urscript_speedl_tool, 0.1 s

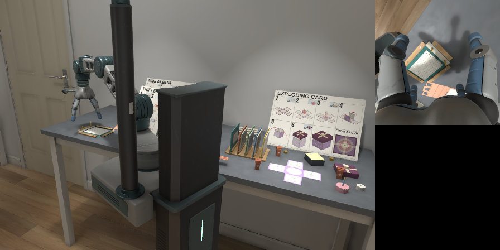R -554 460 1433, 0 100 0, 42 0 91, 160, tips 0 -93 157, 97 0 156, 0 92 157, -97 0 156. Base. Camera 557, 1 33 94, 100 -3 0

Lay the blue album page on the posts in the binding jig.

speedl(in_tool([0.000, 0.000, 0.000, 0.00, 0.00, 0.00]), a=5)
rq_move(0)
set_thumb([0.000, 0.000, 0.000])
set_index([0.000, 0.000, 0.000])
set_middle([0.000, 0.000, 0.000])
set_ring([0.000, 0.000, 0.000])
set_base([0.000, 0.000, 0.00])
